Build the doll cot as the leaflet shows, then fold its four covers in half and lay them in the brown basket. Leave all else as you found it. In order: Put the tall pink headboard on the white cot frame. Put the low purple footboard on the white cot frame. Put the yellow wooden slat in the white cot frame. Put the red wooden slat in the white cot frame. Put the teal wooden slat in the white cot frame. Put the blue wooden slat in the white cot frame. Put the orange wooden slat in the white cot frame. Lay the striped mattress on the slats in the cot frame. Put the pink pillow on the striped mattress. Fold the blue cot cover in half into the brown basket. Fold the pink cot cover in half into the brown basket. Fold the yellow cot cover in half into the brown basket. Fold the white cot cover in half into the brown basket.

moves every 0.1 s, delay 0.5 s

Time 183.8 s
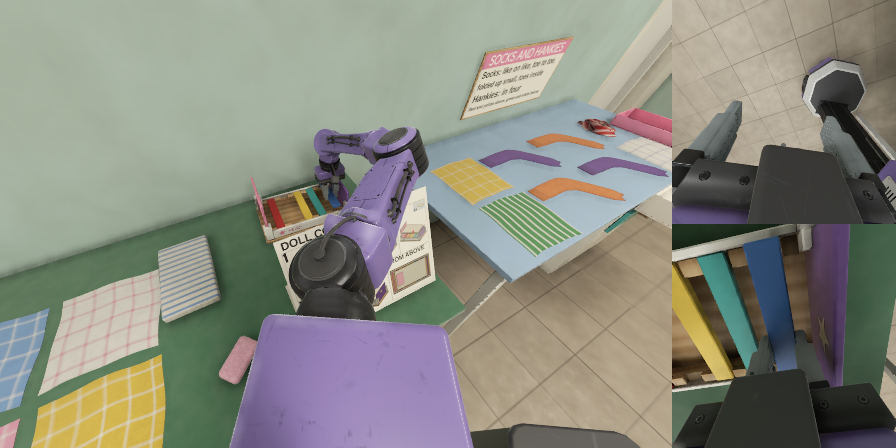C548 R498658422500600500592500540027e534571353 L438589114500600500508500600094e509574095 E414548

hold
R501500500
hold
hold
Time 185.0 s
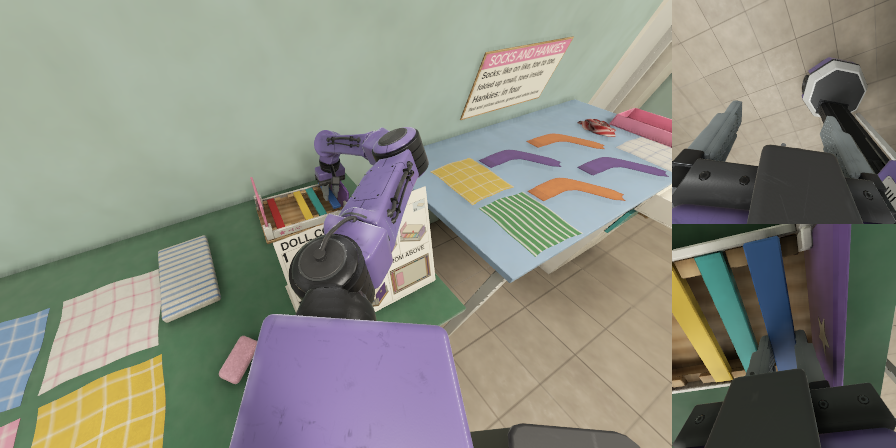C548 R498659422500600500592500540027e534571354 L438589114500600500508500600094e509574096 E414548

R500507500
R500508500
R500509500
R500510500
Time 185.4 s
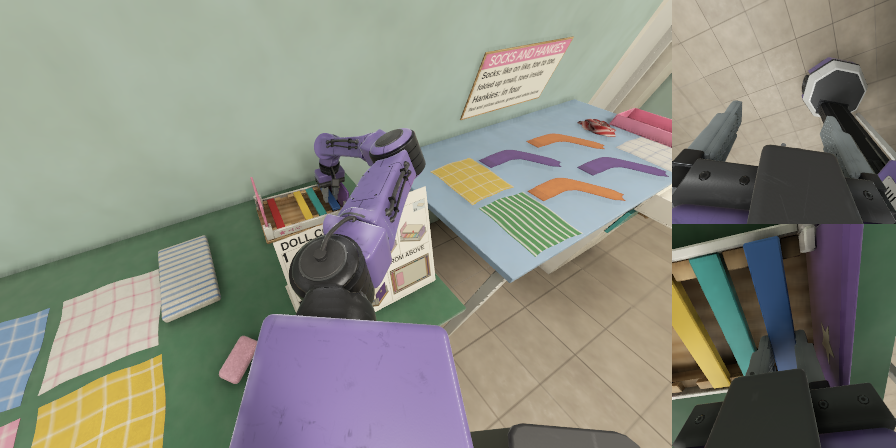C548 R498662422500600500592500539027e533572354 L438589114500600500508500600094e509574096 E414548

hold
hold
hold
R500505500
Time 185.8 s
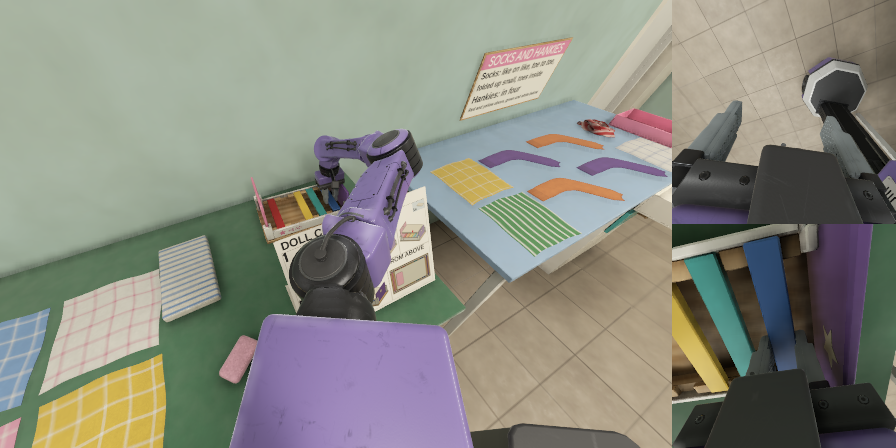C548 R497663423501600500592499539027e532573356 L438590114500600500508500600094e509574096 E414548

R500500501
R500497501
R500495501
R499495499
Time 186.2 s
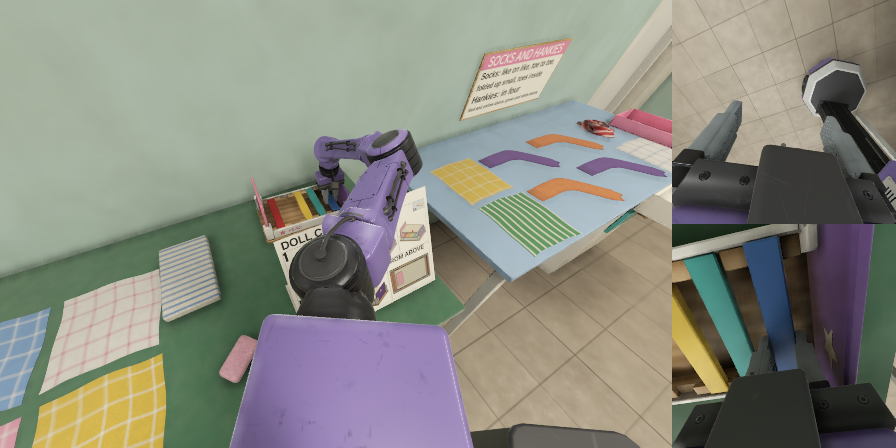C548 R497663423501600501592499539027e532573356 L438590114500600500508500600094e509574097 E414548

R499496499
hold
hold
R500503500
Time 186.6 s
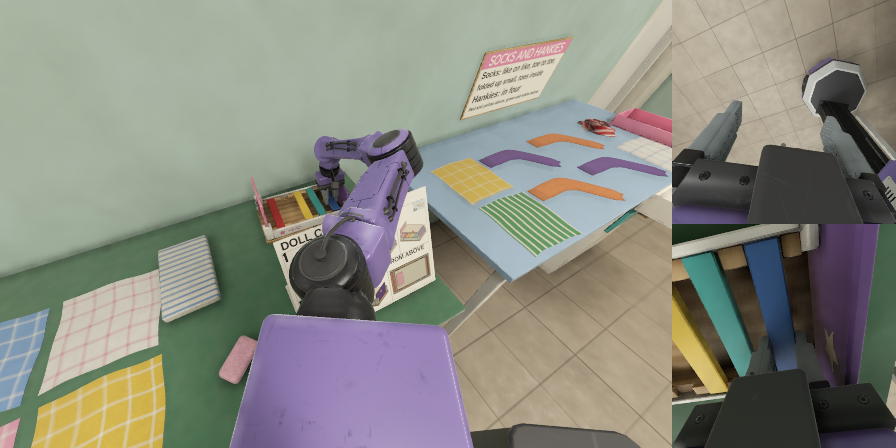C548 R497663422500600500592500540027e532572355 L438589114500600500508500600094e509574096 E414548

R500505500
R500506500
R500505500
R500504500
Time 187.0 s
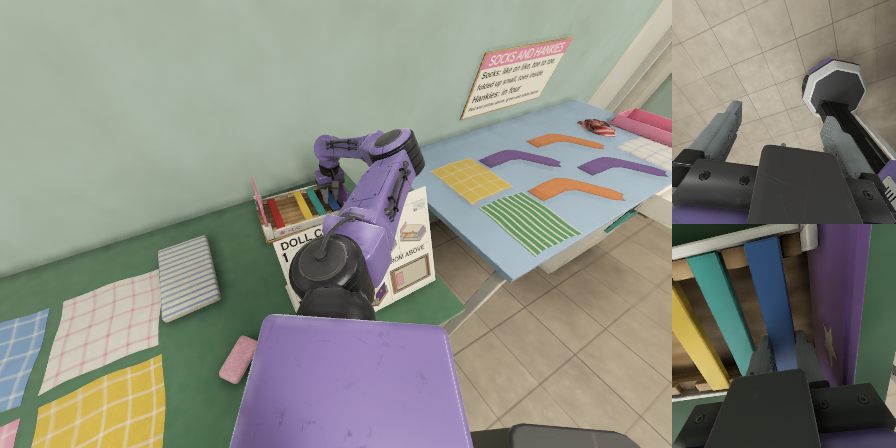C548 R497662422500600500592500539027e533572355 L438589114500600500508500600094e509574096 E414548

R500504499
hold
hold
hold
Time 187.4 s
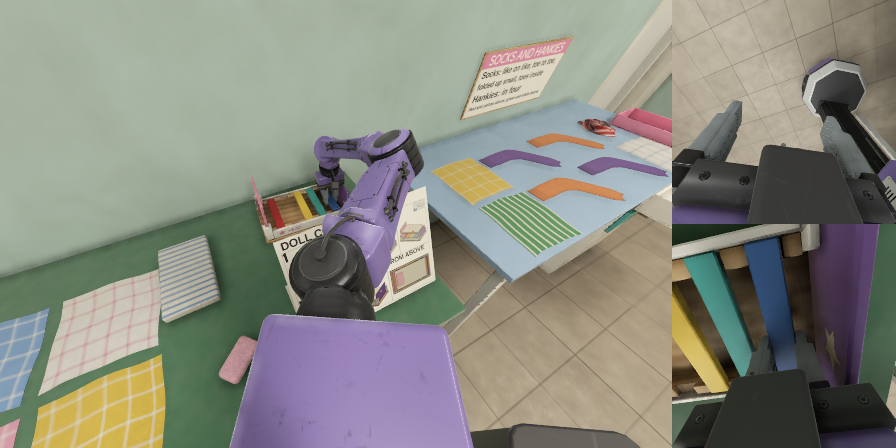C548 R497664422500600500592500540027e532572355 L438589114500600500508500600094e509574096 E414548

R500501500499500500510
R500500500499500500507
hold
hold
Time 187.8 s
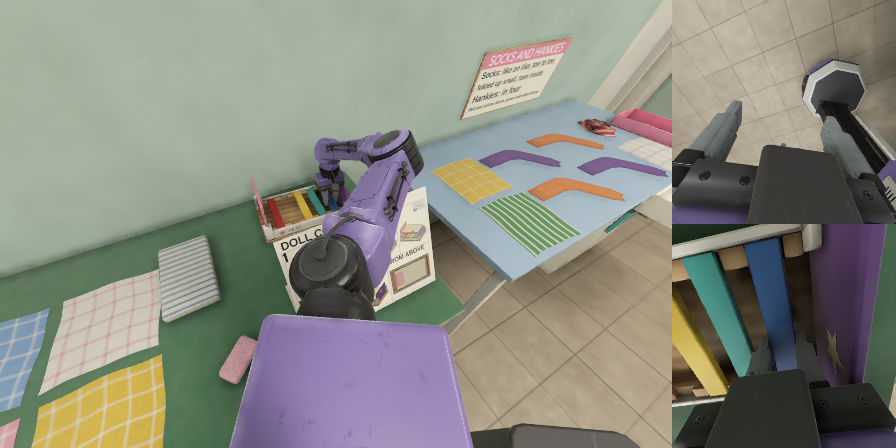C548 R497664422500600501592500539027e532572355 L438589114500600500508500600094e509574096 E414548

hold
hold
hold
R501485500
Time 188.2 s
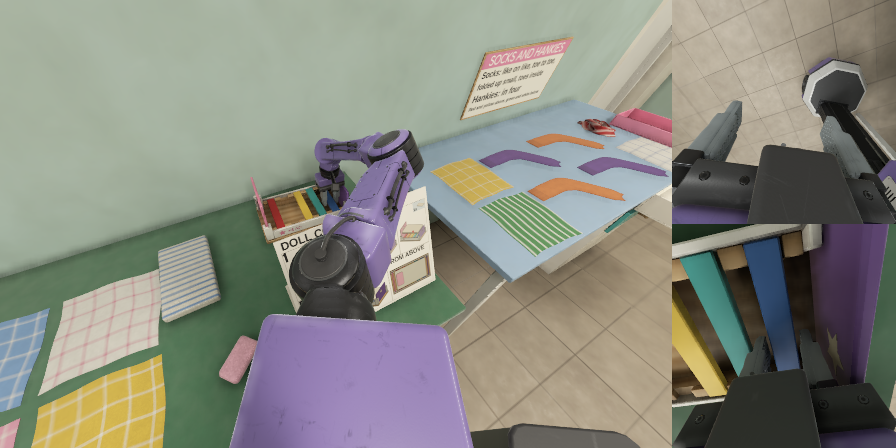C548 R497665422499600501592500539034e532573355 L438589114500600500508500600094e509574096 E414548

R501470500
R500457500
R500452499
R500450499e510488494
R501451499499501499500e509488493
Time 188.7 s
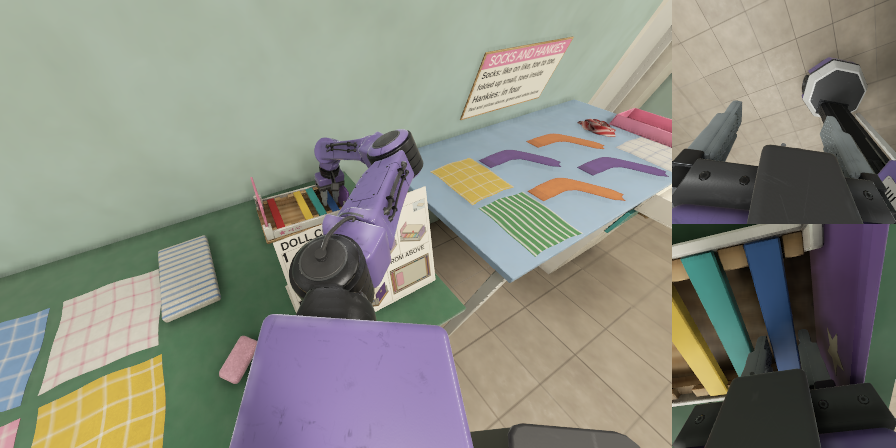C548 R497665422500600500592500539034e532573355 L438589114500600500508500600094e509574096 E414548

R502458494499507499500
R503466487499513500500
R505471482500518500500
R505473480500520500500
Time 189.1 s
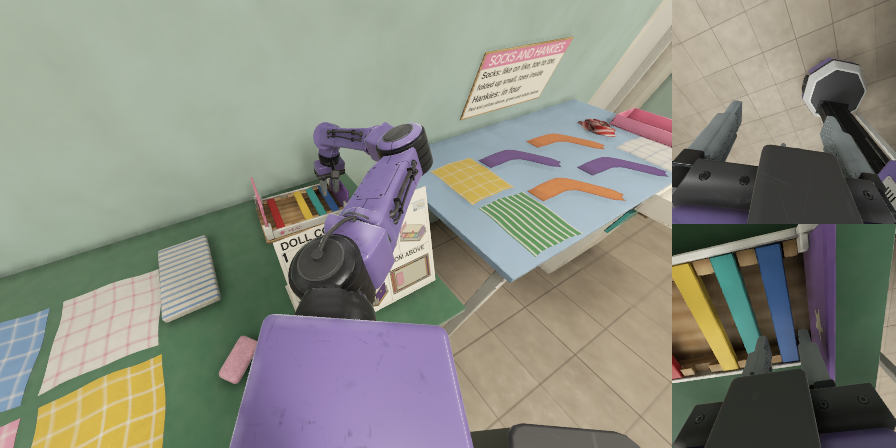C548 R497650422499600500592500539034e536568353 L438589114500600500508500600094e509574096 E414548

R505473480500520500500
R505474481499520500500
R505474481499520500500
R506476482499519500500
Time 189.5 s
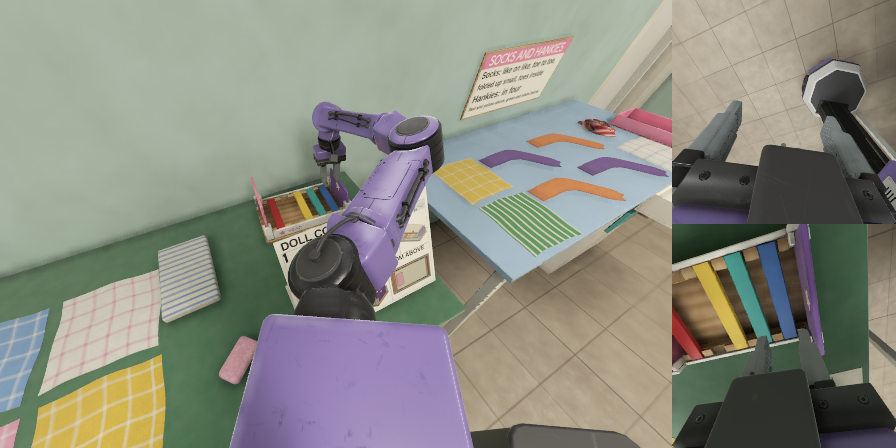C548 R498637420500600500594500533034e539564349 L438589114500600500508500600094e509574095 E414548

R504483487499513500500
R502491493499507500500
hold
hold
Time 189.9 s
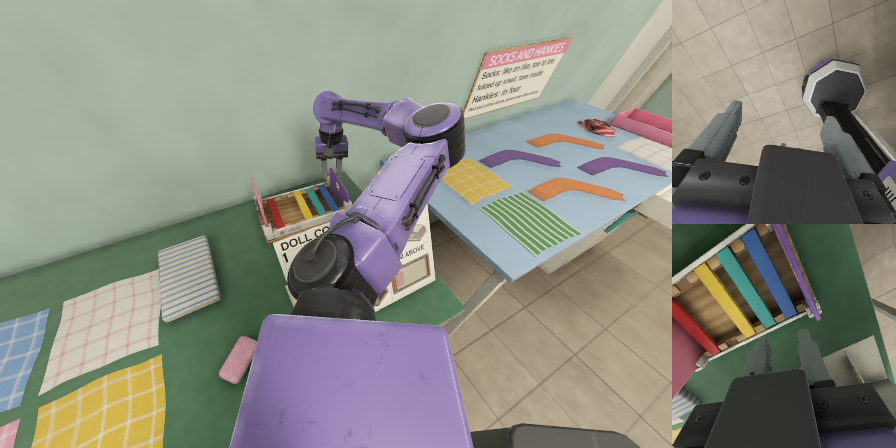C548 R500627412500600500600500507034e544556344 L438589114500600500508500600094e509574096 E414548

hold
hold
B500500503
B500500513
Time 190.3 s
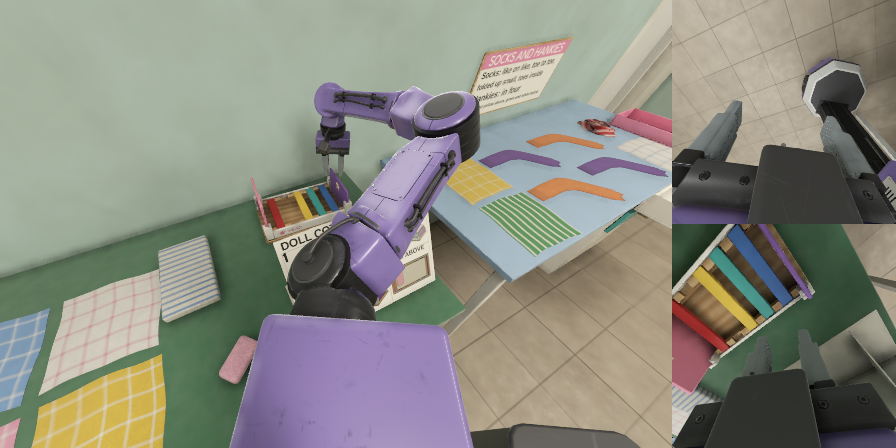C548 R501621408500600500600500493034e546550340 L438589114500600500508500600094e509574096 E414548

B500500528
R499500500 B500500543
R498500500 L501500499 B500500555
B500500564
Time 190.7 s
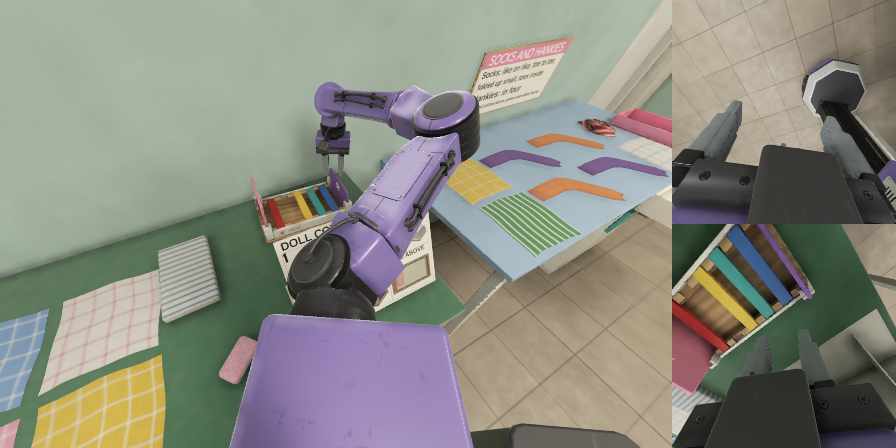C548 R501621408500600499600500492034e546550340 L438589114500600500508500600094e509574096 E414548

B500500570
R499500499 L501500499 B500500573
B500500574
B500500571
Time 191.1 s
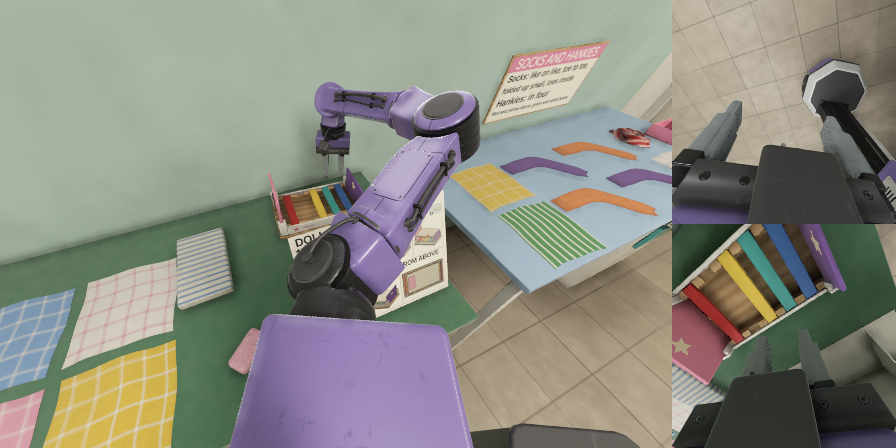C548 R501622408500600499600500492034e548550339 L438589114500600500508500600094e507574096 E414548

R500499500 L500500500 B500500564
B500500555
R501500501 B500500544
L499500501 B500500531
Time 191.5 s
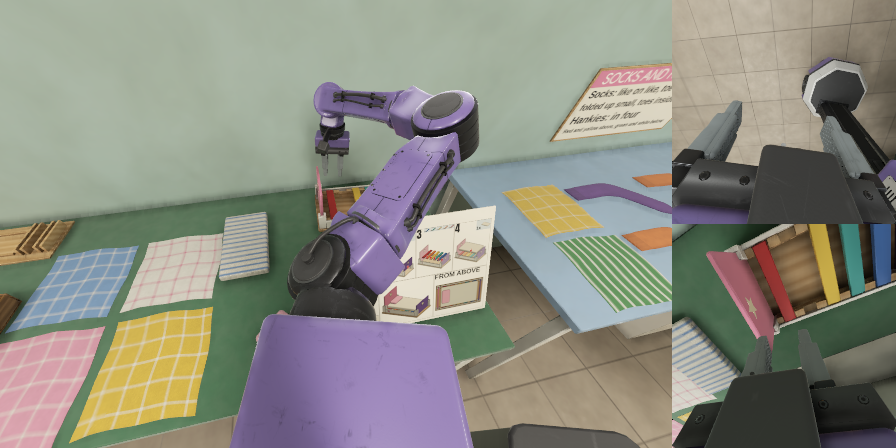C548 R500622408500600499600500492034e549550339 L438589114500600500508500600094e506574096 E414548

R502500500 B500500516
R502500500 L499500501 B501500504
R502500500 B505500499
B511500499
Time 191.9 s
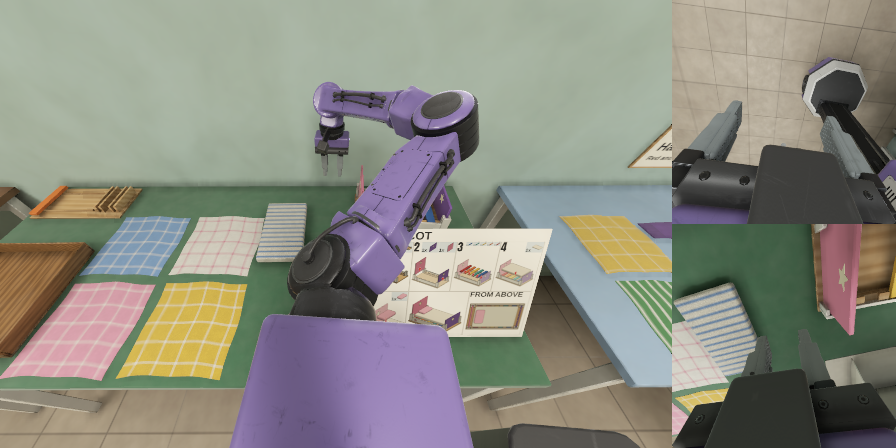C548 R500621408500600499600500492034e548550340 L438589114500600500508500600094e508574096 E414548

B517500499
B522500499
B527500499
B532500499
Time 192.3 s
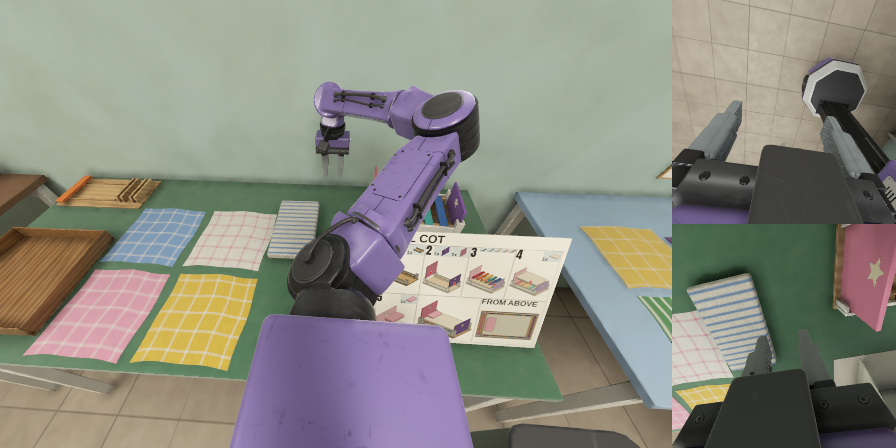C548 R501621408500600499600500492034e546550340 L438589114500600500508500600094e510574096 E414548

L499500500 B537500499
B541500500
B546500500
B550500499
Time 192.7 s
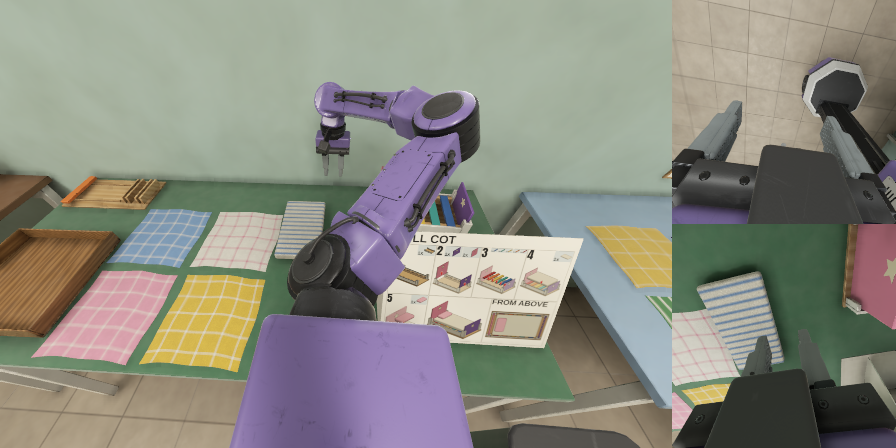C548 R501622408500600499600500492034e547550340 L438589114500600500508500600094e511574096 E414548

B554500499
B558500499
B562500499
B565500499
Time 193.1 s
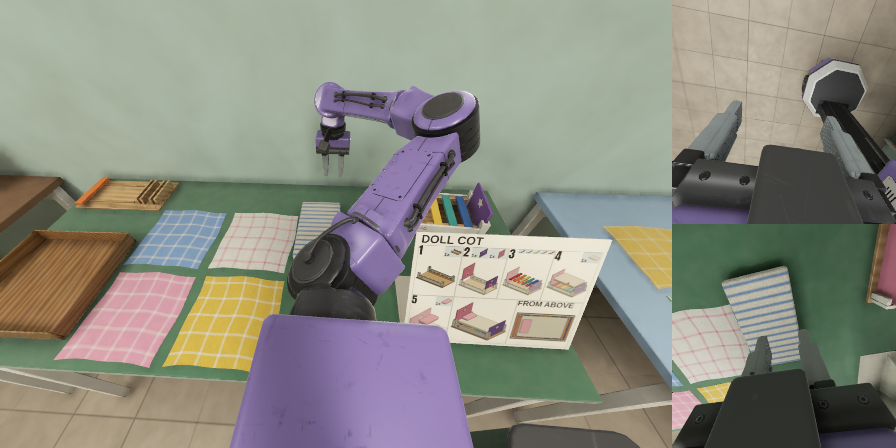C548 R501622408500600499600500492034e548550340 L437589114500600500508500600094e511574095 E414548

B567500499
B569500499
B572500499
B574500498
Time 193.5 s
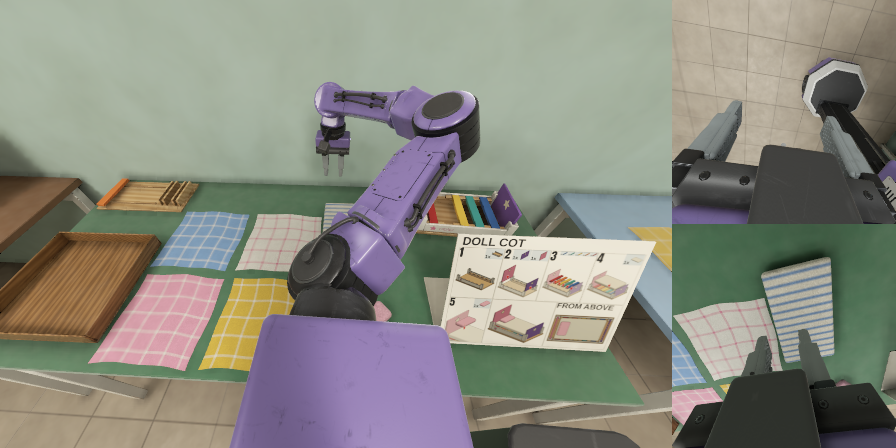C548 R501621408500600499600500492034e549550340 L437589114500600500508500600094e512574095 E414548

B574500498
B575500499
B576500499
B576500499
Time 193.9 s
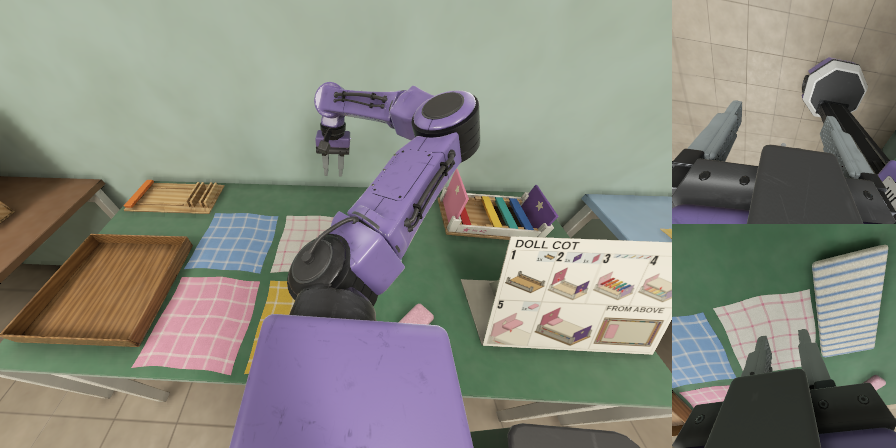C548 R501622408500600499600500492034e550550340 L438589114500600500508500600094e513574095 E414548

B575500498
B574500499
B573500499
B572500499
